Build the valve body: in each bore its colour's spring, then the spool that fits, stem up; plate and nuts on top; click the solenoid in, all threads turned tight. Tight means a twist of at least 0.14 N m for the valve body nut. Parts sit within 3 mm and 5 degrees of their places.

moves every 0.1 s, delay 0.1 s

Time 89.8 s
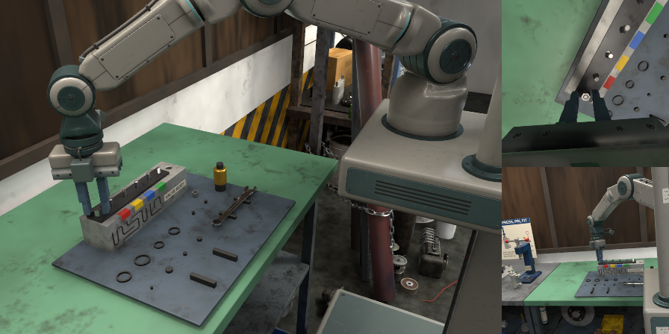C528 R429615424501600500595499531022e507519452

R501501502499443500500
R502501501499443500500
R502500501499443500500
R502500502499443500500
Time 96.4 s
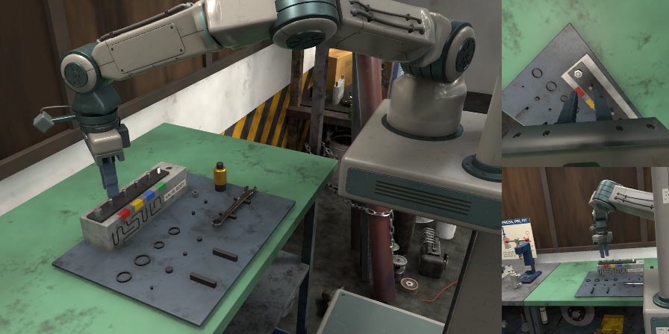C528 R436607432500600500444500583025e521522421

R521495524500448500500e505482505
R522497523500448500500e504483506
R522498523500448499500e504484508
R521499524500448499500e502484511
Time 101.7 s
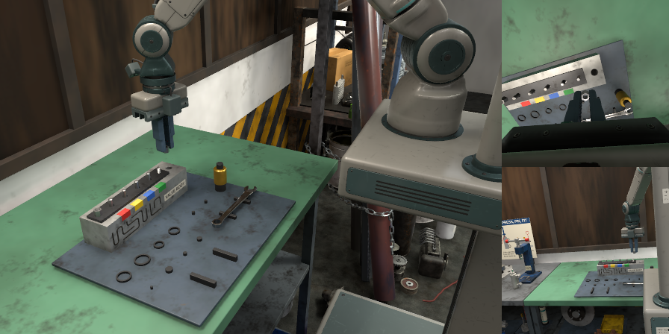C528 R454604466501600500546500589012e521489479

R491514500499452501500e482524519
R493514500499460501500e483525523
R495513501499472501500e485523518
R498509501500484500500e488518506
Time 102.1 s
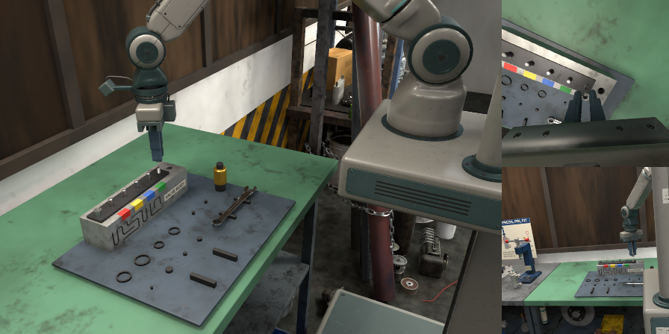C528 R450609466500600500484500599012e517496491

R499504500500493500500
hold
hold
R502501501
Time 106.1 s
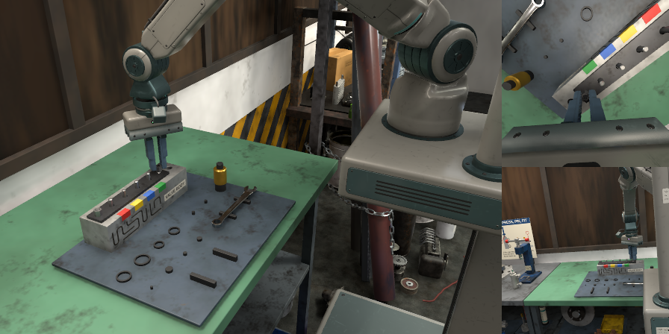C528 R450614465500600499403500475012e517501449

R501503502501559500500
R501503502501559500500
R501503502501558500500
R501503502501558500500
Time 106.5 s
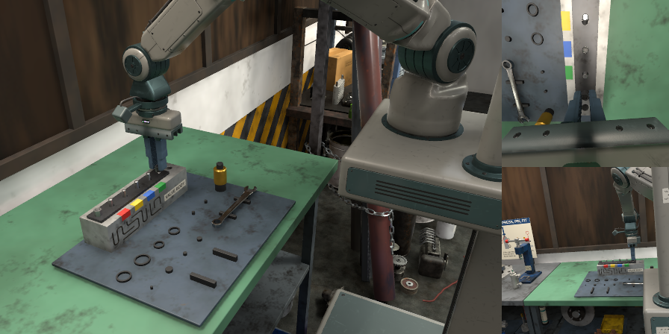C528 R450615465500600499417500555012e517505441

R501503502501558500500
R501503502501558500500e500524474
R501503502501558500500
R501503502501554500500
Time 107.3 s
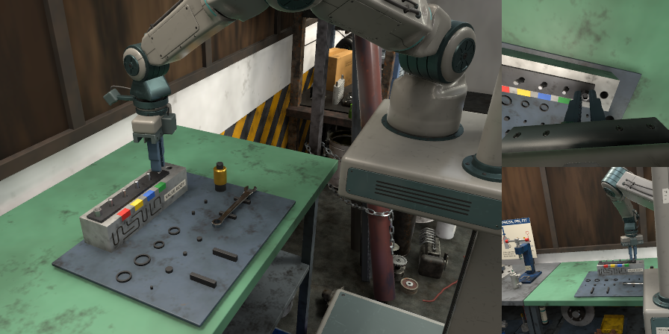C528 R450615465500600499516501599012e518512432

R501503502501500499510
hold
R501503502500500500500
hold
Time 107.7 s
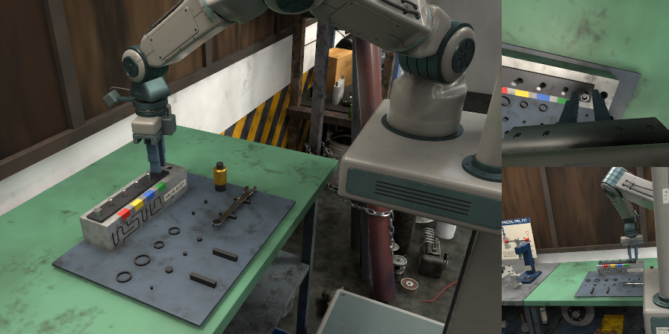C528 R450615466501600500516500599022e518513432

R501500501500497500500
R501500501500477500500e500503497
R501500501499456500500
R501500502499445500500
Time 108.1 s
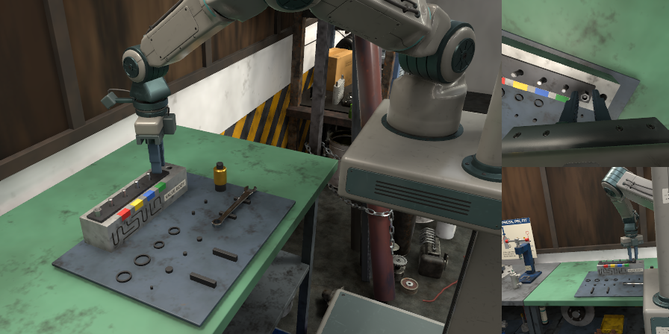C528 R450615466501600500494500600022e518512432

R500501501499443500500
R500501501499442500500e498497507
R501500501499442500500
R501500501499443500500
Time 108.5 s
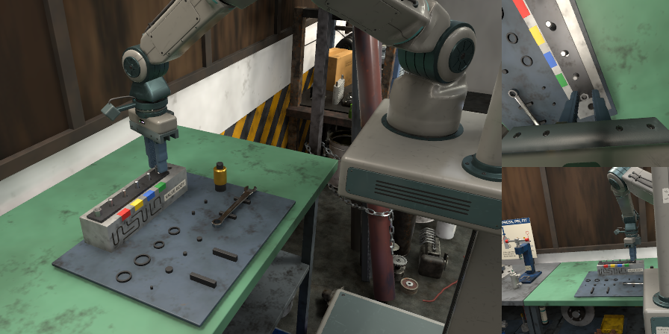C528 R450615466501600500422501562022e517507439

R501500501500443500500
R501501501499443500500
R501501501499443500500
R500500502499443500500
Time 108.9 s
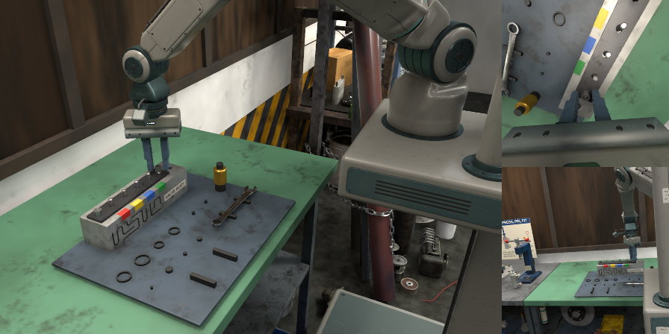C528 R450615466501600500401501484022e517502446

R501501501499443500500
R501501500499443500500e497501508
R502501501499443500500
R501500501499443500500
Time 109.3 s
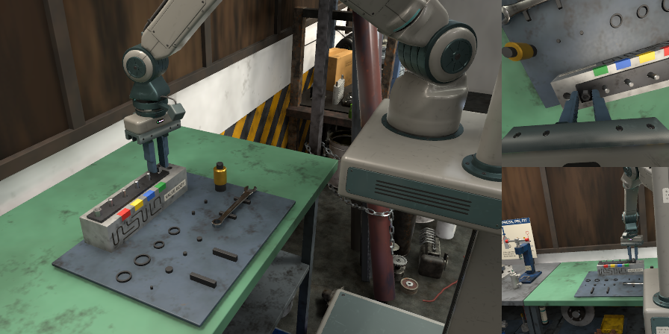C528 R450615466500600500446500416022e516499455

R501500501499443500500
R501501501499443500500
R501501501500443500500
R501500501500443500500
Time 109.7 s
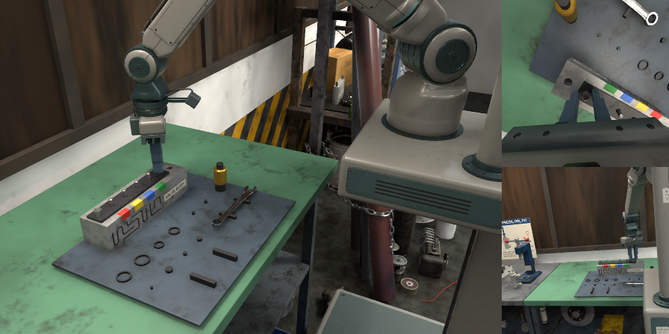C528 R450615466501600500526500403022e516497464

R501500501499443500500
R501501501499443500500e495506510
R501501501499443500500
R501500500499442500500
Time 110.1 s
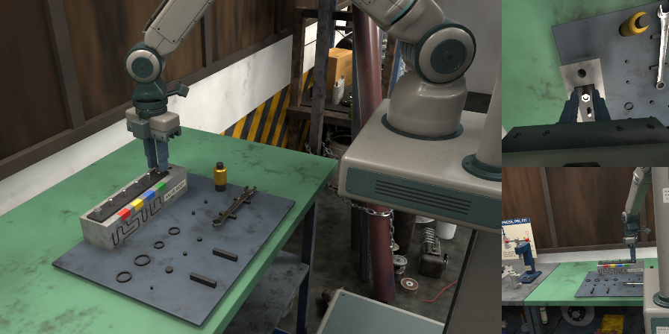C528 R450615466500600500589500455022e515496472

R501500501499443500500
R501501502499443500500
R501501501499443500500
R501501500499443501500e495509509
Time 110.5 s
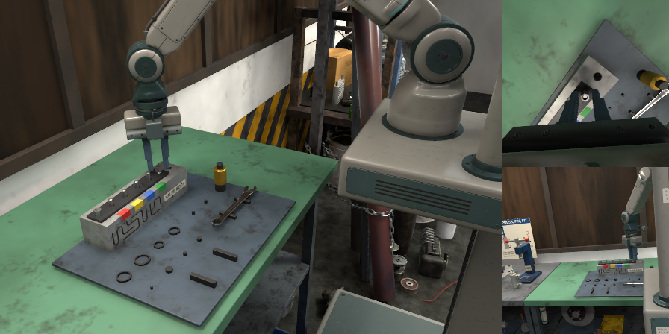C528 R450615466501600500593499536022e515497482

R501500501499443501500
R501500501499443500500
R500500501499447500500
R500501501499466500500
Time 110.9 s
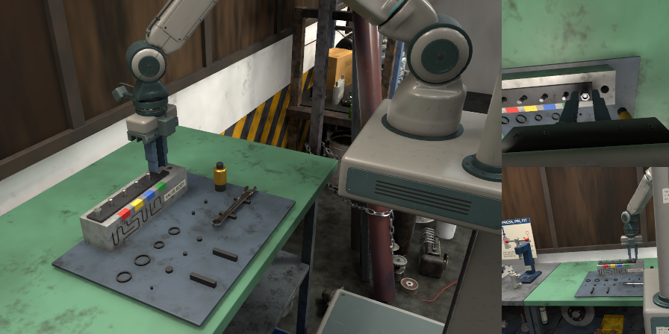C528 R450615466501600500536500593022e515499490

R501501501500487500500
hold
hold
R501500501500500500478
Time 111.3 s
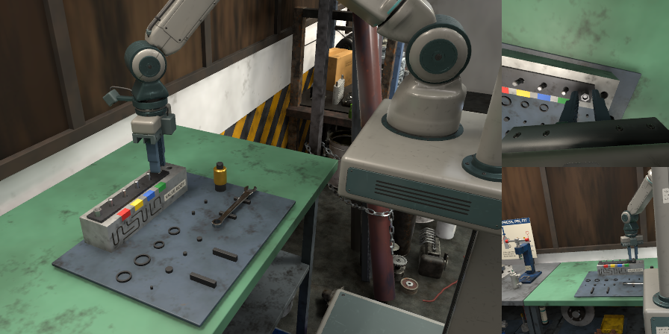C528 R450615466501600500516500599022e514500493

hold
hold
hold
R501501501500513500500
R501501501500535500500
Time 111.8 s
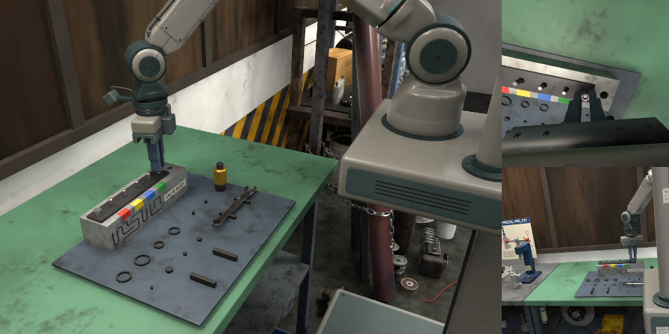C528 R450615466501600500516500599012e514500493

R501501501500551500500
R501501501501557500500e496499467
R501501501501557500500
R501501501501557500500
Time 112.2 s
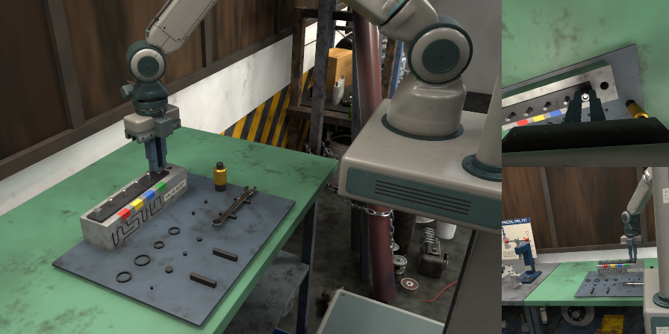C528 R450615466500600500572500570012e515498487

R501501501501557500500
R501501501501557500500
R501501501501557499500
R501501501500557499500
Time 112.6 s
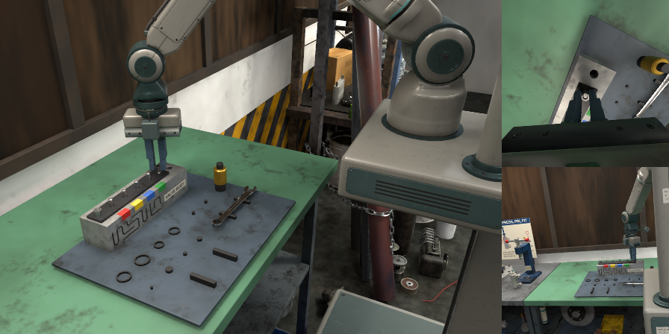C528 R450615466500600500599500483012e515496476

R501501501500557500500e497506467
R501501501501557500500
R501501501501557500500
R501501501501557500500
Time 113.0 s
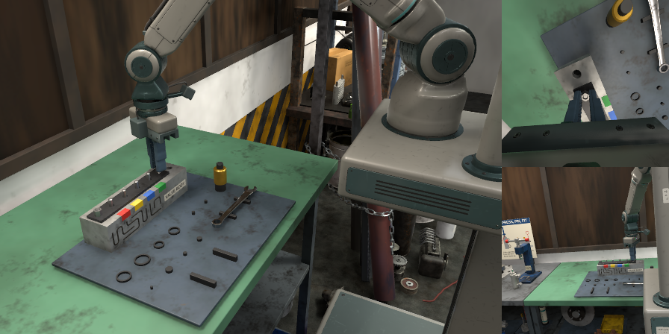C528 R450615466500600500562500421012e516496469

R501501501500558500500
R501501501500558500500
R501501501501557500500
R501501501501557500500
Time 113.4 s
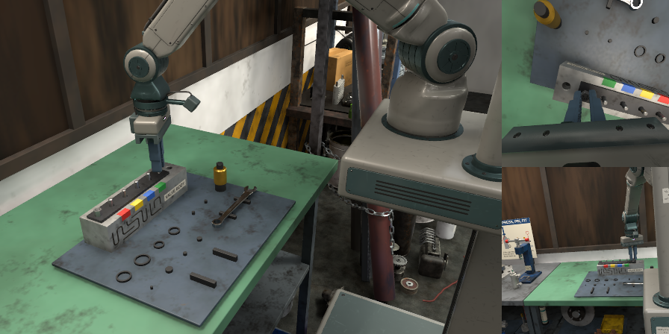C528 R450615465500600499482499402012e516497460

R501501501501557500500
R501501501501557500500e499516468
R501501501500557500500
R501501501500557500500
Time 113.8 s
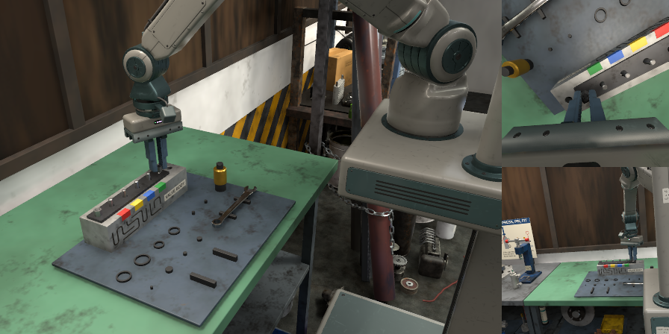C528 R450615465500600500415500447012e517500451

R501501501501557500500
R501501501501557500500
R501501501501557500500e500520472
R501501501500557500500
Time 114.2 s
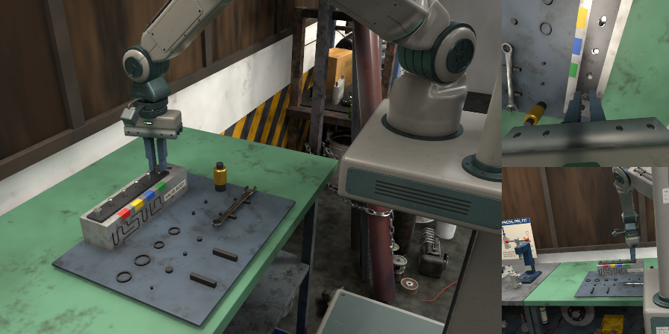C528 R450615465500600500404500527012e517503443

R501501501500557500500
R501501501501557500500e501521474
R501501501501557500500
R501501501501558500500
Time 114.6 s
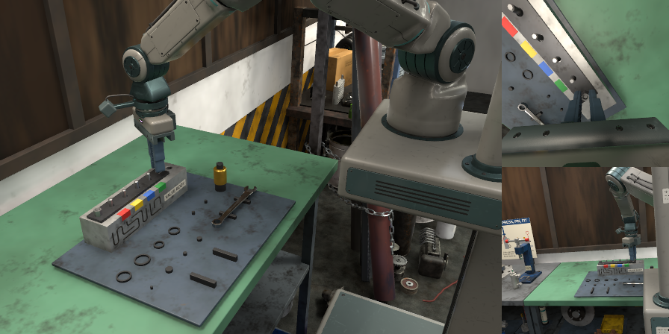C528 R450615465500600500456500590012e518509436

R501501501500545500500
R501501501500522500500
R501501501500506500500
hold
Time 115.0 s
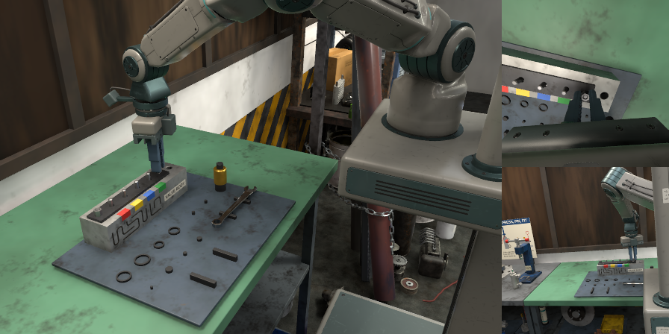C528 R450615465500600500516500599012e518512432

hold
R501501501500500500510
hold
hold
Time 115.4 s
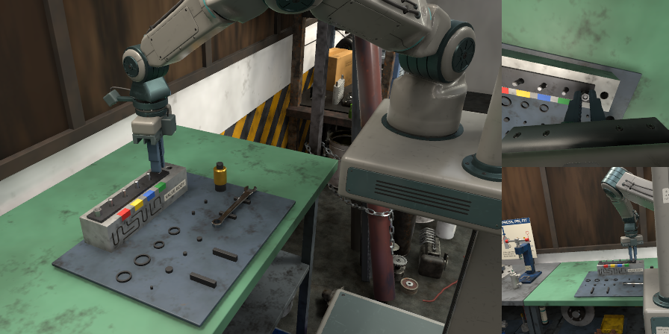C528 R450615465500600500517500599022e518513431

hold
R501500501500487500500e500507494
R501500501500465500500
R501500501500449500500
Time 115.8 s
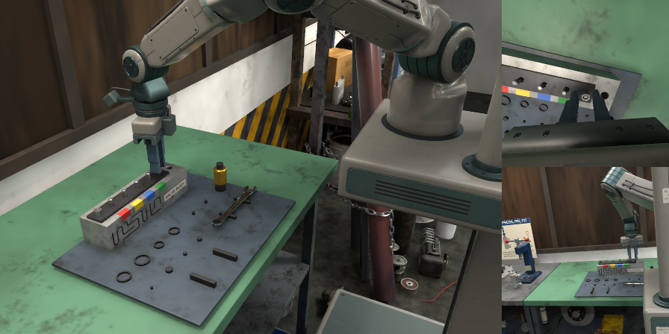C528 R450615465500600500503500600022e518512432

R501500502499444500500
R501501502499443500500
R501501502499442500500e498496508
R501501501499442500500
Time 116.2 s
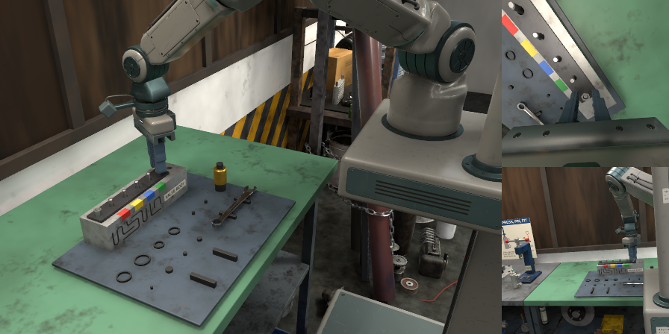C528 R450615465500600500437500578022e518507438

R501500501499443500500
R501500501500443500500
R501500502500443500500
R501501501499443500500
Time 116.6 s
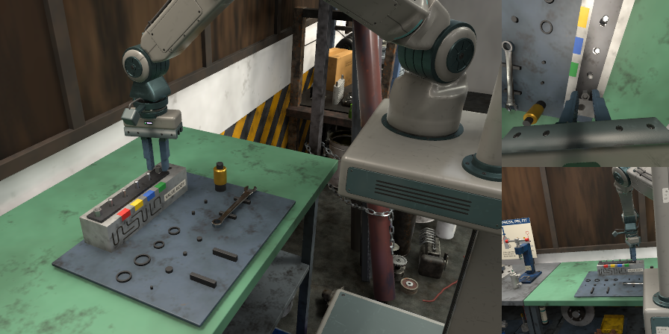C528 R450615465500600500400500494022e517502447

R501501501499443500500
R501501501499443500500e497501509
R501501501499443500500
R501501501499443500500
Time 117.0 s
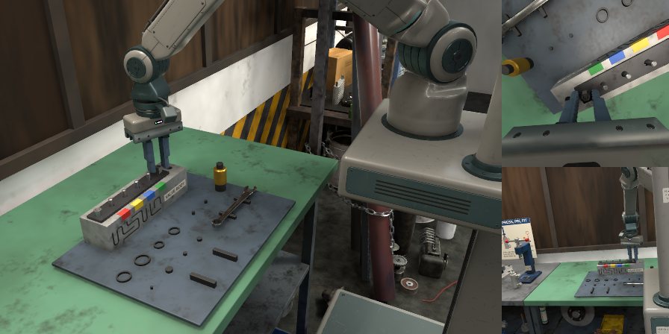C528 R450615466500600500429500429022e517499453

R501500502500443500500
R501500501500443500500
R501501500499442500500
R501501501499442500500
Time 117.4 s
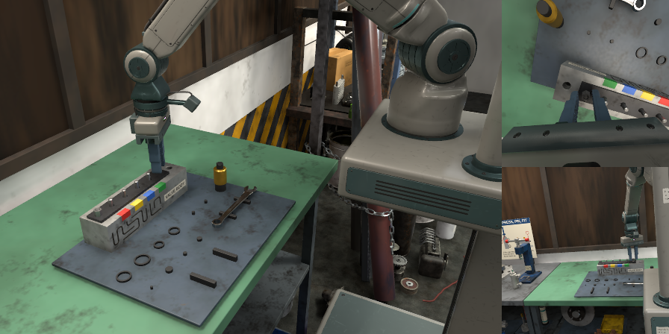C528 R450615466500600500505500400022e516497462

R501501502499443500500
R501500501499443500500e495506508
R500500501500443500500
R501501501500443500500
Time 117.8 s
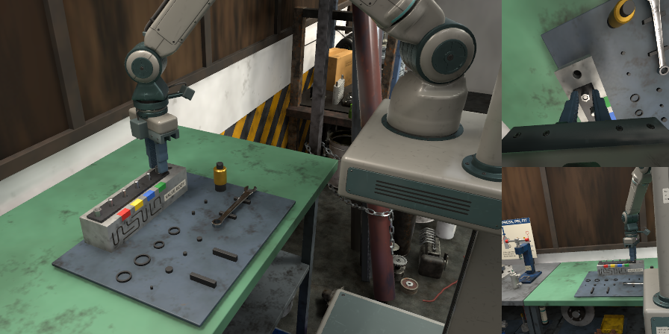C528 R450615466500600500578499438022e515496471

R501501501499443500500
R501501502499443500500
R501501501499443500500
R501501501499443500500
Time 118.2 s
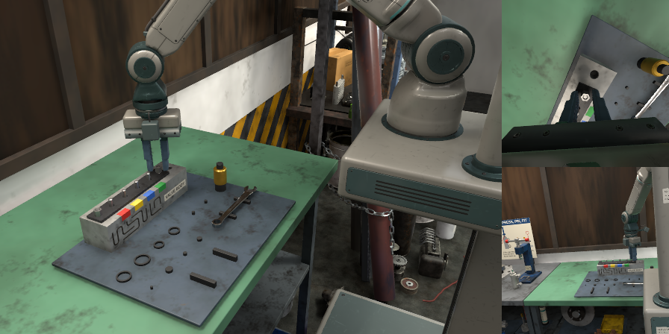C528 R450615466500600500599500516022e515497480

R501501501499443500500
R501501501499443501500
R501500501499443501500e494511508
R501500501499456500500
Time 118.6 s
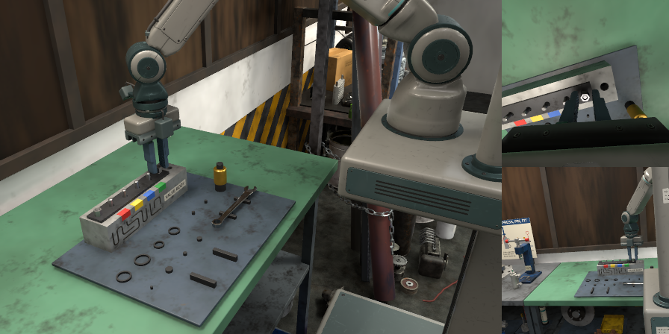C528 R450615466500600500554500584022e515499489

R501500501500478500500
R501501501500494500500
hold
hold
